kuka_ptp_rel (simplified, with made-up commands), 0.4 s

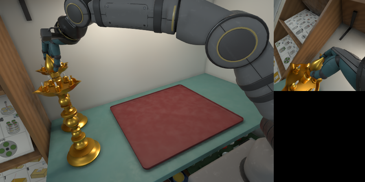R joints -49 30 -5 52 -9 40 27, 502 455 1262, 21 35 -91, 85 39 35, 24, tips 12 13 105, 12 61 105, 6 37 59. Torso joints 588. Base. Camera -20 394 1378, 82 -33 -47, -42 -90 -10

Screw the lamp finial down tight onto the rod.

GRIP(17.2)
SET_thumb({thumb_x -18.1, thumb_y 7.6, thumb_z 0.8})
SET_index({index_x 18.6, index_y -8.0, index_z 0.2})
